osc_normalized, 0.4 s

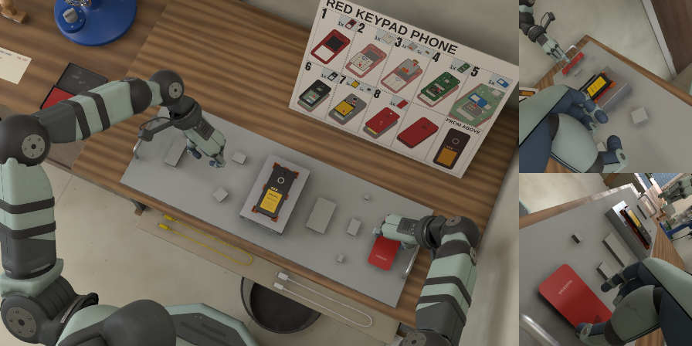R 495 -323 863, 0 0 -100, 0 100 0, 31, tips 13 10 105, 13 69 106, 5 37 62, -8 33 55. L 476 97 919, -20 1 -98, 6 100 0, 10, tips 14 -23 90, 15 -55 91, 6 -36 62, -8 -34 55. Base. Camera 118 -203 2201, 28 14 -95, 42 -91 -1

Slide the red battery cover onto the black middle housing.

[0.002, 0.005, -0.029, 0.000, 0.000, 0.000, 0.07, 0.000, 0.000, 0.000, 0.000, 0.000, 0.000, 0.000, 0.000, 0.000, 0.000, 0.000, 0.000, -0.070, 0.235, -0.046, -0.002, -0.054, -0.027, 0.74, 0.000, 0.000, 0.000, 0.000, 0.000, 0.000, 0.000, 0.000, 0.000, 0.000, 0.000, 0.000, 0.000, 0.000, 0.000]
